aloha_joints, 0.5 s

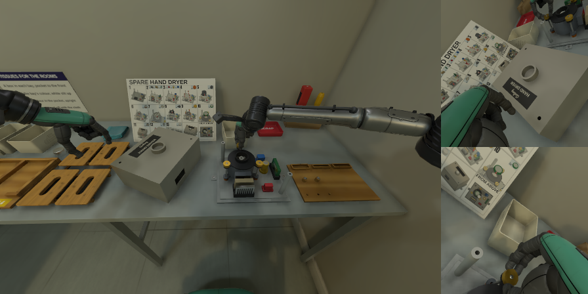R joints 103 37 -104 98 58 -64 73, 586 -96 107, 0 1 -100, 100 -2 0, 17, tips 14 30 124, 24 62 125, 7 62 125, -10 41 57, -21 41 52. L joints 81 85 -65 102 108 -66 -30, 484 361 193, 0 -1 -100, -72 70 -1, 39, tips 15 -9 124, 15 -84 126, 7 -43 74, -10 -40 66, -22 -39 60. Torso joints 243. Base. Camera 144 -3 482, 75 -3 -66, -3 -100 0
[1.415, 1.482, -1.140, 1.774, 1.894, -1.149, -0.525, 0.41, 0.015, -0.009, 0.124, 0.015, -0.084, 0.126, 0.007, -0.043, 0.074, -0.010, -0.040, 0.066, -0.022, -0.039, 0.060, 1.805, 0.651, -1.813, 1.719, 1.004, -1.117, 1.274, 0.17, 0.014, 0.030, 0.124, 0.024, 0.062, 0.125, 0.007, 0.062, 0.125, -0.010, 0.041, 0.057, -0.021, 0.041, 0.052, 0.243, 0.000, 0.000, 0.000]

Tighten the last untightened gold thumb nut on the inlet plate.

[1.416, 1.484, -1.139, 1.778, 1.892, -1.149, -0.522, 0.41, 0.015, -0.009, 0.124, 0.015, -0.084, 0.126, 0.007, -0.043, 0.074, -0.010, -0.040, 0.066, -0.021, -0.039, 0.060, 1.807, 0.548, -1.813, 1.665, 0.988, -1.345, 1.587, 0.00, 0.019, 0.061, 0.111, 0.021, 0.047, 0.120, 0.005, 0.044, 0.117, -0.011, 0.042, 0.056, -0.021, 0.041, 0.051, 0.242, 0.000, 0.000, 0.000]
